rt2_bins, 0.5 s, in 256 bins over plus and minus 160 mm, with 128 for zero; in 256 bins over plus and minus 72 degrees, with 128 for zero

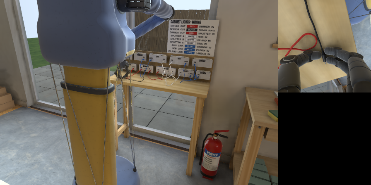R 550 121 853, 4 9 -99, -85 52 1, 9, tips 0 -20 159, 15 8 159, -15 15 160. Camera -963 -661 1377, 86 34 -37, 38 -93 1

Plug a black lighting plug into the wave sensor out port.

0 128 128 128 128 128 128 255 128 131 127 128 128 127 128 125 126
